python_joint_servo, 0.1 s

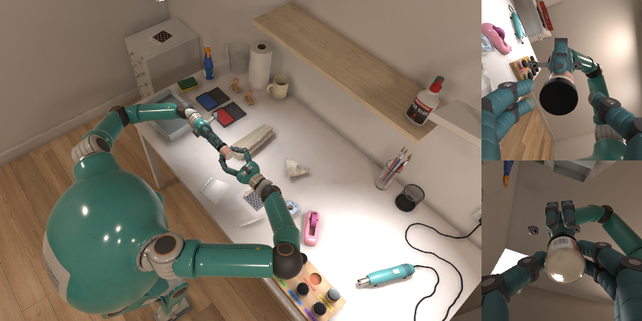R joints 111 75 -102 112 36 38 -62, 470 -11 257, -1 100 -3, -94 -2 -35, 30, tips 0 -23 145, 12 23 147, -12 25 147. L joints 56 58 -26 111 -40 43 -89, 467 32 259, 0 -100 0, -37 0 93, 59, tips 0 39 145, 12 -37 147, -12 -38 146. Torso joints 401. Base. Camera 7 -601 1305, 38 42 -82, 77 -64 3
right.servo_j([1.936, 1.303, -1.774, 1.946, 0.621, 0.671, -1.088])
right.gripper.move(0.030)
right.move_thumb(0.000, -0.023, 0.145)
right.move_index(0.012, 0.023, 0.147)
right.move_middle(-0.012, 0.025, 0.147)
left.servo_j([0.985, 1.012, -0.455, 1.935, -0.703, 0.753, -1.547])
left.gripper.move(0.059)
left.move_thumb(0.000, 0.039, 0.145)
left.move_index(0.012, -0.037, 0.147)
left.move_middle(-0.012, -0.038, 0.146)
torso.move(0.401)
base.move(0.000, 0.000, 0.000)

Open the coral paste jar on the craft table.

right.gripper.move(0.015)
right.move_thumb(0.000, -0.001, 0.136)
right.move_index(0.012, 0.002, 0.140)
right.move_middle(-0.012, 0.006, 0.141)
left.servo_j([0.964, 0.967, -0.410, 1.922, -0.750, 0.796, -1.701])
left.gripper.move(0.060)
left.move_index(0.012, -0.038, 0.147)
